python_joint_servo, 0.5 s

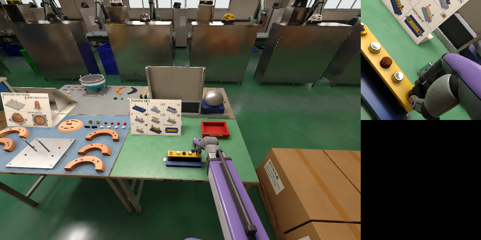R joints -14 80 24 9 -45 -16, 626 175 119, -1 -1 -100, 91 42 -2, 20, tips 17 31 121, 21 65 123, 3 67 123, -13 61 120, -28 63 107. Torso joints 706. Base. Camera 39 186 894, 74 13 -66, 17 -98 0
arm.servo_j([-0.236, 1.403, 0.024, 0.161, -0.787, -0.281])
arm.gripper.move(0.020)
arm.move_thumb(0.017, 0.031, 0.121)
arm.move_index(0.021, 0.065, 0.123)
arm.move_middle(0.003, 0.067, 0.123)
arm.move_ring(-0.013, 0.061, 0.120)
arm.move_little(-0.028, 0.063, 0.107)
torso.move(0.706)
base.move(0.000, 0.000, 0.000)

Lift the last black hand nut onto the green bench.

arm.servo_j([-0.103, 1.429, 0.122, 0.651, -1.406, -1.589])
arm.gripper.move(0.005)
arm.move_thumb(0.015, 0.046, 0.116)
arm.move_index(0.020, 0.057, 0.121)
arm.move_middle(0.004, 0.060, 0.121)
